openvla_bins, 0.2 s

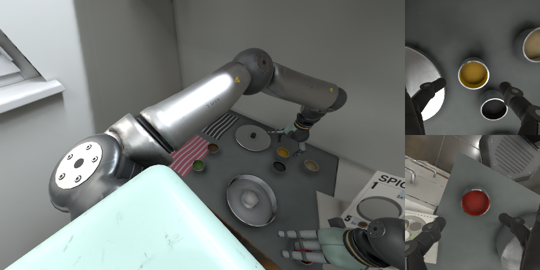R 329 333 392, 1 67 75, -99 -9 10, 79, tips 0 -50 145, 23 98 133, 0 47 147, -23 98 133. L 410 57 656, 7 64 76, 41 68 -61, 79, tips 0 50 145, 23 -101 130, 0 -47 147, -23 -103 129. Base. Head 45 48. Camera 1389, 0 -67 -74

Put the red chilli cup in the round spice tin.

128 129 129 128 128 128 161 128 128 128 128 128 128 128 128 128 128 128 128 128 128 128 128 128 128 160 128 128 128 128 128 128 128 128 128 128 128 128 128 128 128 128 128
